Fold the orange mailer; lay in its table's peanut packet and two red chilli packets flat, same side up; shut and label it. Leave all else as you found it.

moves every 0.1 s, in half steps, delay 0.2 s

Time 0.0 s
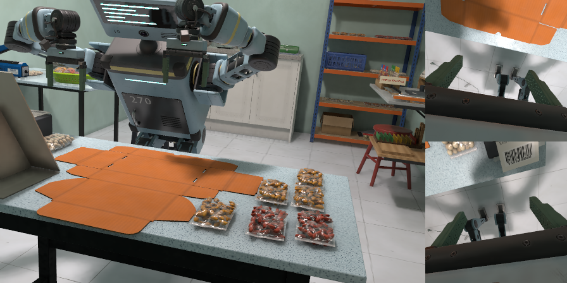C515 R379556598500600500403500526110e321519646 L481540561500600500403500525110e543514598

hold
B501501500
B502505500
B504509500
B506514499
B508518499
B510522499
B511526499
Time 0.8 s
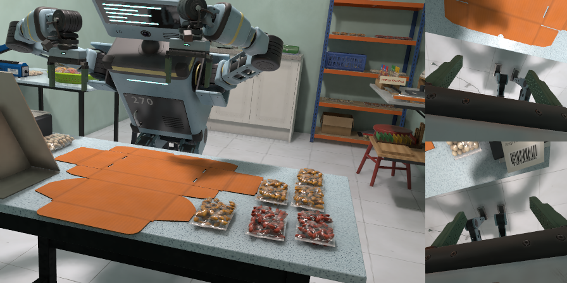C515 R383556596500600500403500526110e326519642 L485539558500600500403500525110e547514594

B512529499
B514532499
B515534499
B516535499
B516536499
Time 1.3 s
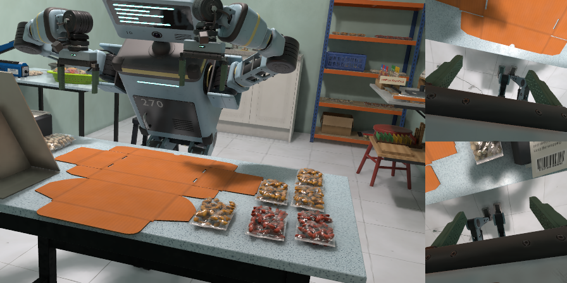C515 R394556587500600500403500526110e336519634 L496539549500600500403500525110e557514585

B516537498
B517538498
B517537499
B516536499
B515534499
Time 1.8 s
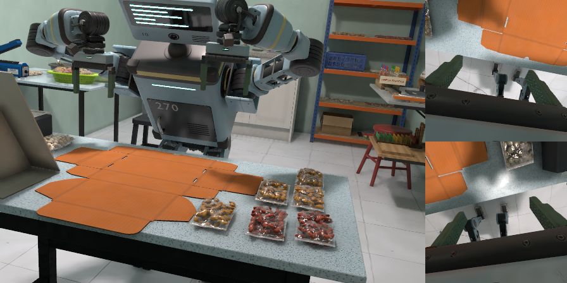C515 R412556572500600500404500527110e356519618 L514540533500600500403500526110e577514568

B514532498
B513529499
B511526499
B510523499
B508519499
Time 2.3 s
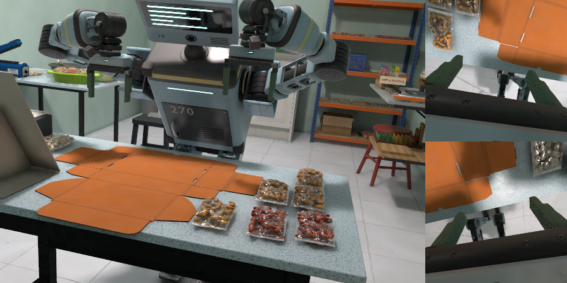C515 R426556560500600500404500527110e370519607 L528540521500600500404500526110e591514556

B506514500
B504510500
B503506500
hold
hold
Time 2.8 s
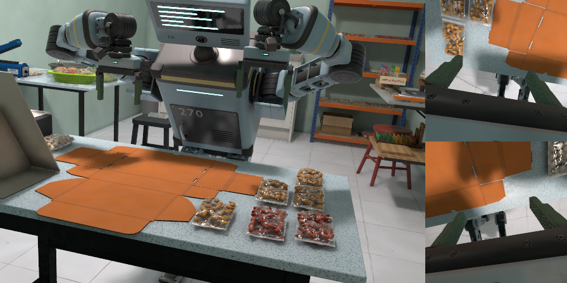C515 R433556555500600500404500527110e376519603 L535540516500600500404500527110e597514551

hold
hold
hold
hold
hold
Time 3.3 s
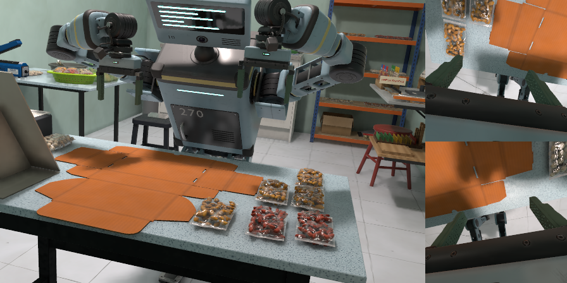C515 R433556554500600500404500527110e376519602 L535540515500600500404500527110e597514551

E495497
E482489
E470482
E469482
hold
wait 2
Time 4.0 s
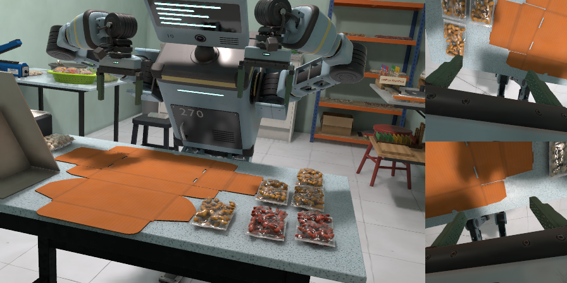C515 R433556554500600500404500527110e376519602 L535540515500600500404500527110e597514551

hold
hold
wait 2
R502528501499500498493 L483544515501500502493
R503558503499500496486 L466586533501500504486
R502570501499500496500 L459606539
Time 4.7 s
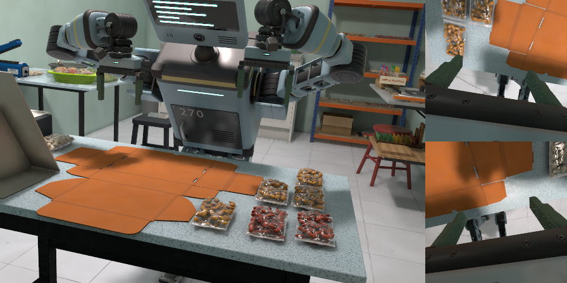C515 R434558554500600499404501527103e376520602 L534543516499600500404499527103e598515550

R503566503499500496493 L459602539501500504493e506530492
R504566505499500496500 L459602539502500506500
R503568503498500494493 L459600541502500506493
R503566503e489530505 L461602538
R503564503499500496500e491528505 L462598536501502504500
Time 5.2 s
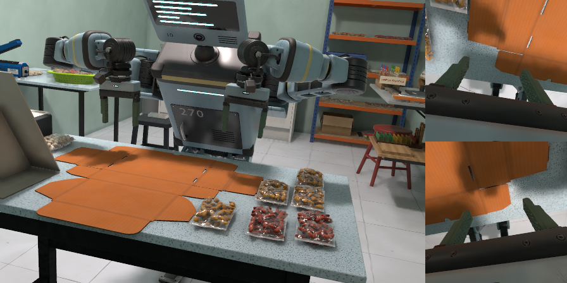C515 R434575555504600499404504527083e373528603 L523568526496600501404496527083e599523548

R503556503e491528505 L473580528
R501548502499500498500e496522501 L484560517501500504500
R502542499 L491546507
R502536499500500500497 L499540502500500500497
R500522500500500500497 L500522500500500500497
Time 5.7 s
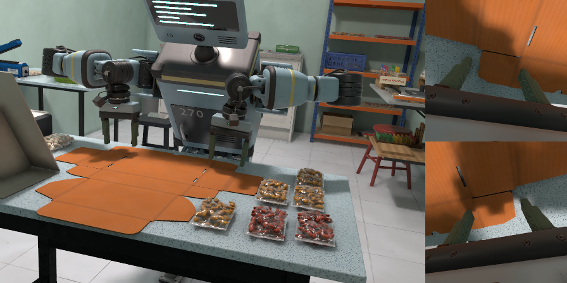C515 R435592556506600498404507527082e371537604 L516592533493600502404493527082e595534544

hold
hold
hold
hold
R512506497 L486506502
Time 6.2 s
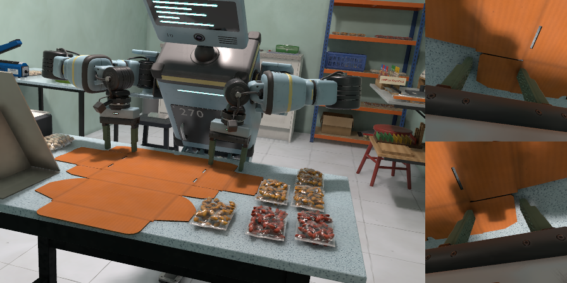C515 R435594556506600498404506527079e371538603 L516593533495600501404495527079e595534544

R523502493 L473502506
R525488493 L473488506e484490494
R515472494 L484472502e492480500
R521454494 L479454506
R531450493498498494495 L470448511502502506495
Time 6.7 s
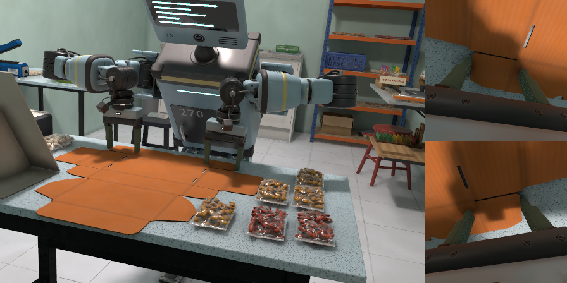C515 R437591555504600499404504528081e373537601 L513591533496600501404496526081e591532542

R540452489 L458452512
R552456485498500492484 L448458515502502508484
R562468483497500488500e530480473 L438468517503502512500
R569488480497498482483 L429488520507502519483
R569508480494498473500 L429508520510500528500
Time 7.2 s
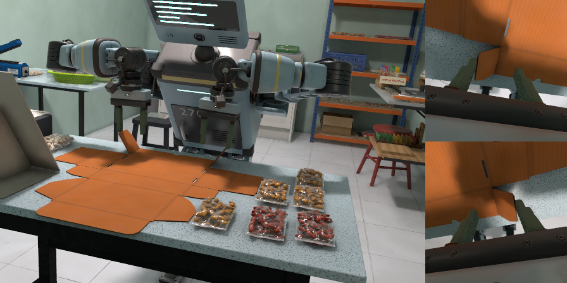C515 R445577553505600498404505528065e377530597 L506577536495600500404495527064e586526542

R565528482492500463493 L435528518512500534493e504534493
R552548485492500463500 L450548514512500536500
R537556490490500463500 L463556510510500537500
R520546497488500466500 L483548505508500535500
R502534499493500475504 L498534501507500525504
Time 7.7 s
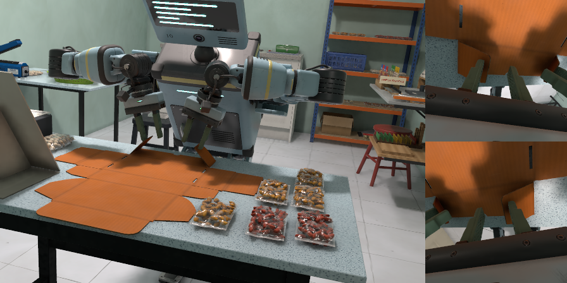C515 R462584548533594491409534526042e379539594 L489583540468594509409466525042e583534539

R479488500501500504500e496484507 L518488489499500496500
R458440497509500533503 L534440474491500467506
R432426488511500540500 L552426454489500460500
R414444476509500533507 L561444435491500467507e491448507
R416474453506500521500 L549474416494500479500e495474504
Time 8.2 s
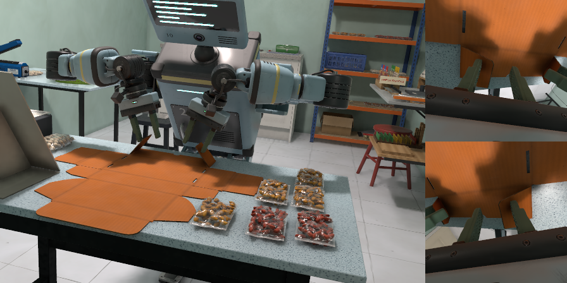C515 R453578547524597493407525526049e378534595 L495577535475597507407475526049e585530540

R427502433504500513508 L529500405496500487508e480496495
R437526416503500510500 L511526397497500490500e465512487
R443534408502500508508 L501536392498500492508e456516485
R444540406502500508500 L496540391498500492500
R446540403500500506508 L496540391496500493508
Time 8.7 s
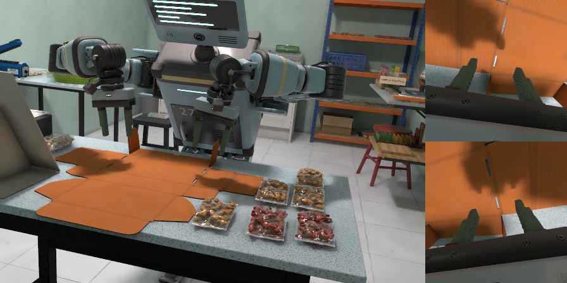C515 R434578529512599497404512527072e382533592 L502578509488599504404487527072e579529539

R447540407500500506500 L497540393496500495500
R450538412500500506500 L497538399496500495500
R467524443 L498524434
R488510479499500502500
Re502490499 L499498498
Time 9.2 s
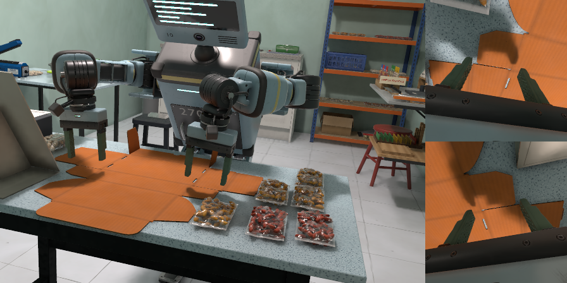C515 R421588507508600499404508527080e395538581 L502588484493600503404493527080e561536535

hold
L499502498
hold
hold
R499512498 L499512498
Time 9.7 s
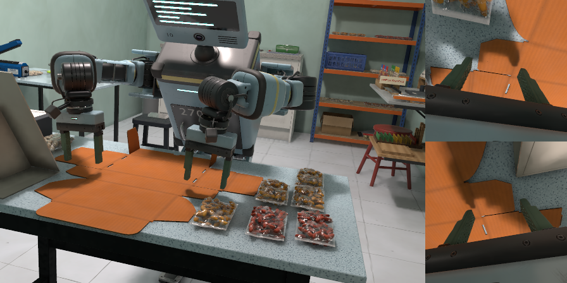C515 R421588506507600498404507527080e395537581 L502588484493600502404493527080e561536535

R499524496 L499524498e498504499
R499530496 L499532498
R499528498 L498526499
R502518499 L498516501
R504506499 L498508499
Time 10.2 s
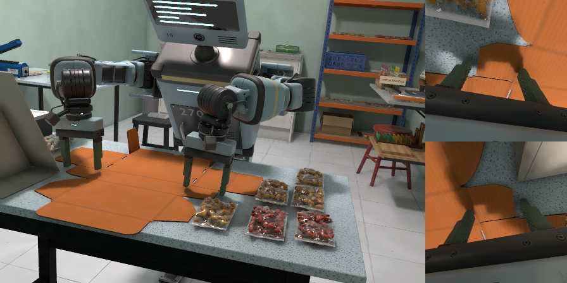C515 R421593506507600498404507527080e395540581 L502593483493600502404493527080e561538535

R515506496 L487508504
R527502492 L475504507
R527488492 L473490508
R515472496 L483474505
R524456495 L475456507
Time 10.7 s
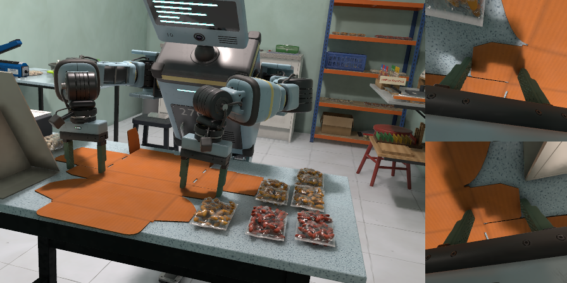C515 R423593505505600499404505527081e398540579 L499593484495600502404495526082e559538535

R531450493499498496494 L468450511501502504494
R543450490 L456450514
R554456487498500494481 L445456518502502506485
R566468483497498490500 L435468520503502510500
R574488481498498484484 L427488523507502517483e466496503
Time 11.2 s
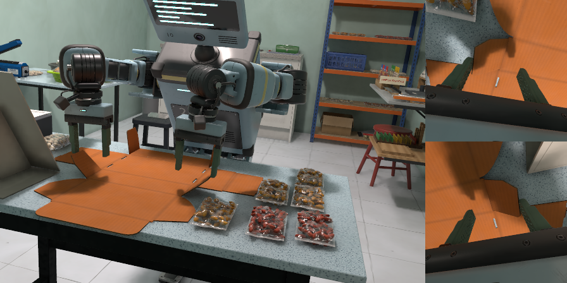C515 R429578503505600498404505528064e404533577 L494578485496600500404496526065e552531536

R572508482494500473500 L427510521510500526500e485512500
R565528482492500465493e491528498 L433530519512500534493e505532495
R550546486492500463500 L448548515512500536500
R536554488492500465500 L465556510512500536500
R520548496491500467500 L481548507509500533500
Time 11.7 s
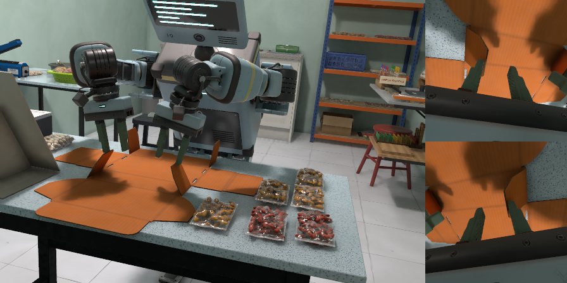C515 R446580499527596492407528526042e407537575 L476580490473596508408472526042e549535536

R502536501493500475504 L499536502507500525503
R482490509501500504500 L518490499499500496500
R469442521509500533505 L539442499491500467507
R452424543511500539500 L563424509487500462500e508424508
R434442560509500531506 L588442517491500469506
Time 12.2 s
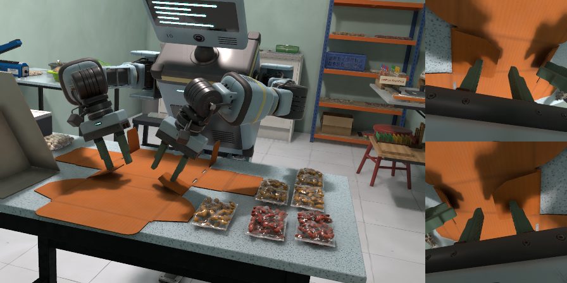C515 R446584499535593490410537525049e401544577 L477584490465593510411463525049e555542535

R428472570506500521500e431470544 L598472524496500478500
R432500577504500515508e423486551 L598500531498500484508
R434522583505500509500e417504561 L597522535497500488500
R437532584504500507509e421512566 L596532539498500492508
R437542586504500507500e426520569 L597540541500500494500
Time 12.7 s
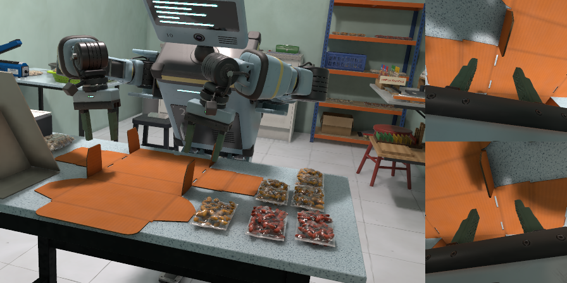C515 R427576519513599496405514526063e385533589 L503576498487599503405487527063e574530538

R439542586502500506508e433518571 L597540541500500494509
R439542586504500505500e438518576 L597542541500500494500
R443536578504500505500e449516570 L588538540500500494500
R464524550 L555524524
L519508507
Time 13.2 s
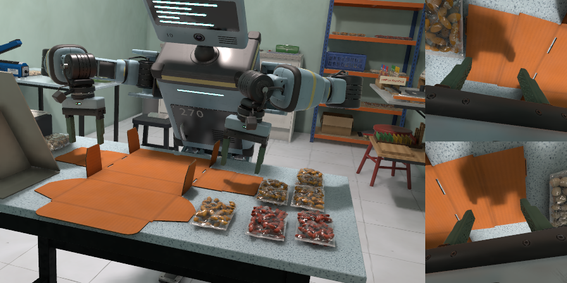C515 R411587542507600497404508527080e367538609 L529586509492600502404492527080e599535546

L502500499
hold
R501502502 L500502500
R501512502 L500512500
R501524504 L501524502
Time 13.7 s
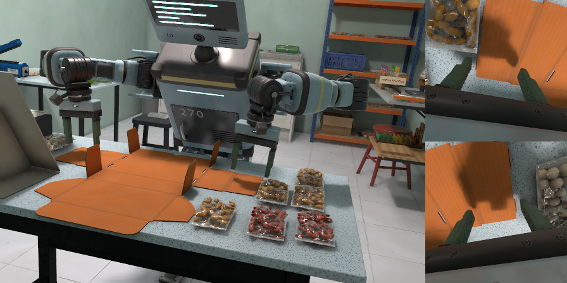C515 R410588544507600498404507527080e366538611 L531588510493600502404493527080e602535547

R501530504 L501530504
R501528504500502500500 L503528503
R503516503 L502516501
R504506501 L498508501
R516506498 L487506504e493496496
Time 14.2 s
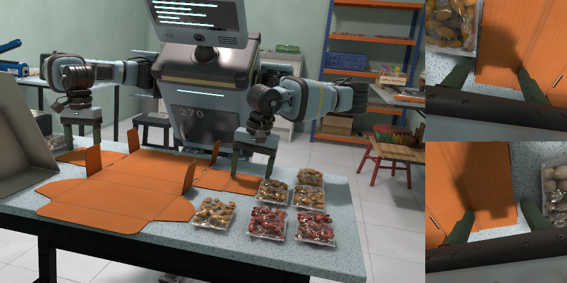C515 R410593545507600497404507527080e365541611 L531593510493600502404493527080e602538547

R527502494 L475502507e485494492
R526488495 L475490507501502502500e486490494
R521472494 L479474506
R527458492 L474458510
R533456493498498494480 L468456511502502506480
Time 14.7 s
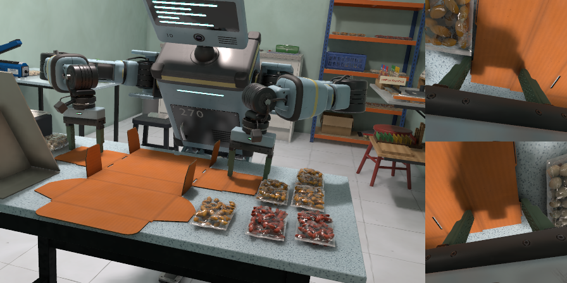C515 R412591544504600499404504528083e367539609 L530591511496600501404496527084e600535546

R539460491 L461460511
R545472489498498492462 L456470512503502510466
R547496489 L454494513
R543518490499498490467 L458518512505502509467
R531536491 L467534509
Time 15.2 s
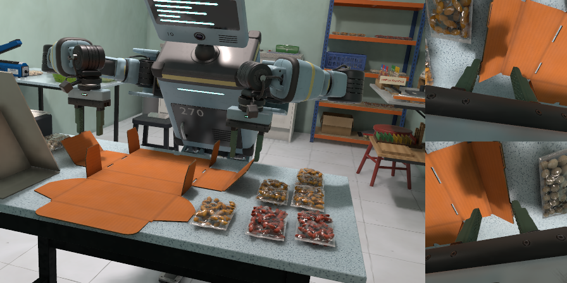C515 R416577543502600498404502528046e370533605 L525577512497600499404498526046e595530545

R523548493502498493469 L475548507506502507469
R510556497505498496500 L490558503504502501500
R498562501506498500500 L504564499505502495500
R492564502507500502500
R497508490502500499500 L497508490502500499505
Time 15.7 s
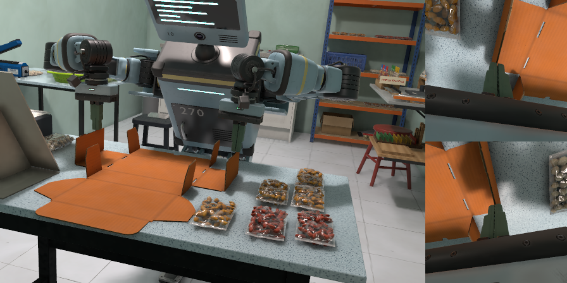C515 R420575542502600496404503527000e372532603 L521574513497600498404497527000e593529544

R499508490 L497508490
hold
hold
hold
hold
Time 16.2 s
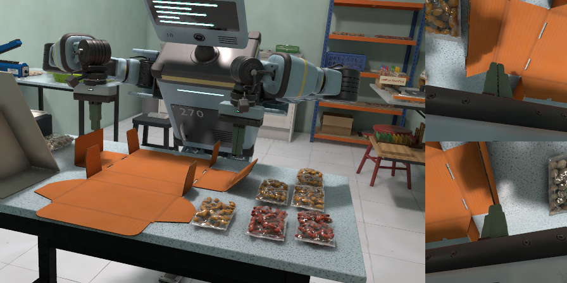C515 R420575541503600497404503527000e372532603 L521576512497600499404497527000e593529543

R495498497502500499510 L500482494502500499510
R492488494504498499530 L503470489504498501530
R486486487503498497500 L506476484
R484492486501500498533 L509492481501500502528
R481500485499500498500 L510502476501500502500
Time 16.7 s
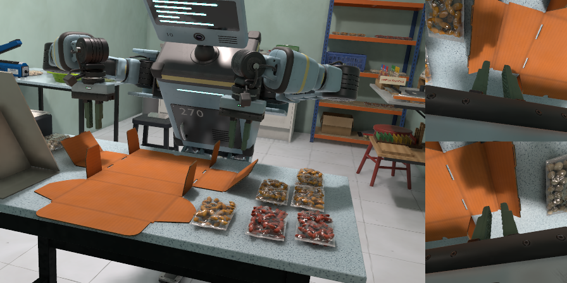C515 R418573540504600499404504526030e373532602 L522571510496600501404496526030e592528543

R481504483499500498526 L510506476501500502526
R483508484499500498500 L508508477501500502500
R487514485499500498515 L507512479501500504515
R490520488499500498500 L504520486
R496528493 L502528491e502508499
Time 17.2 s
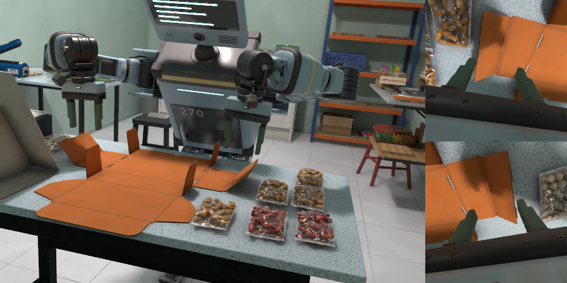C515 R413574535506600499404506527080e373533602 L524572504494600501404494527080e592529543

R501542496 L499542496e502508499
R507552496 L498550499
R506536498e498512501 L500536500
Re499498502 L500514500
R501500502
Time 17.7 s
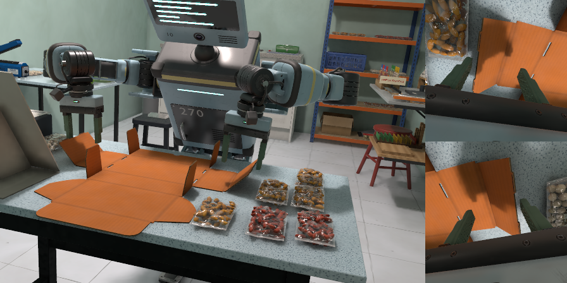C515 R414584534506600499404506526080e372537601 L524582503494600502404494526080e593533543

hold
hold
L500500500
R504498499499500498500 L494500502
R509498495 L485504504
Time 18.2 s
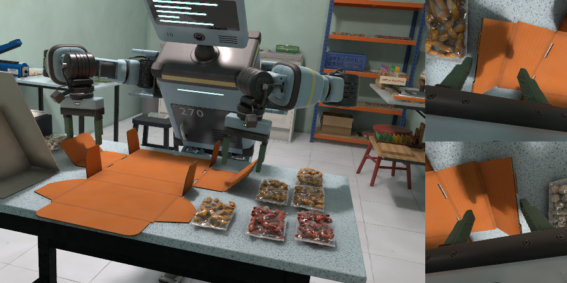C515 R414584534506600499404506526080e372537601 L524582503494600501404493526080e593533543

R512494492499500498479 L479502506500500500479
R513490494 L483494505
R512488497500500500460 L485490504500502500466
R512492497 L487494504
R510498497501500502460 L490498503500500500475
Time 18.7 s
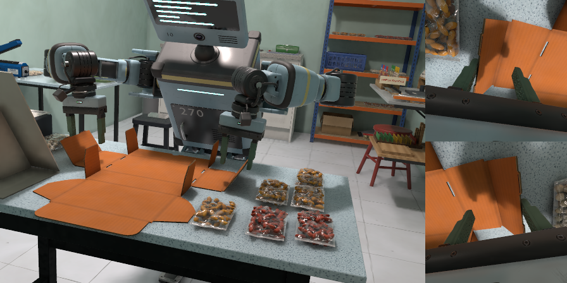C515 R416582533507600498404507526080e374536600 L520581504494600501404494527045e590532542

R506502498 L496502501499500498500
R500506500499500504460 L500506500499500496475
R494508502500500508460 L504508499498500492500
R494508502502500508460 L506506498
L506504498499500496500
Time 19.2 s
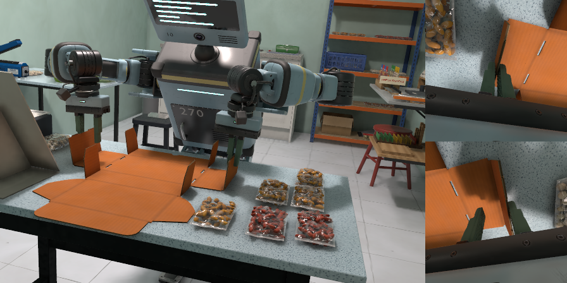C515 R417582533503600498404504527027e375536599 L519582504497600500404497527002e588532541

hold
hold
hold
hold
R502482499501500502500 L496484501
R508464498501500504500 L492464502498500494500
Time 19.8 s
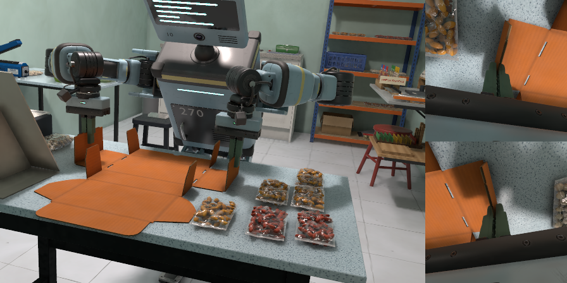C515 R417583533502600499404502527002e375536598 L520582504498600500404498527002e588532541

R515450496502500508500 L483450505498500492500
R525450493502500508500 L474450505498500492500
R539448489e531466477 L461448509e461468494
R550450486500500500500e537466475 L450450514e460466499
R558458486501498502500e542472472 L441458519500502500500
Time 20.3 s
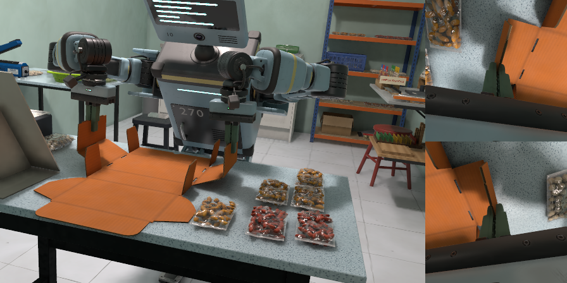C515 R422571531496600501404496527002e381529594 L515570505504600498404505526002e581525540

R564470484501498502500e548478466 L436470518499502498500
R565482482501500502500 L433482519499500498500
R560492483500500500523 L436494518500500500523
R539498489 L459502509
hold
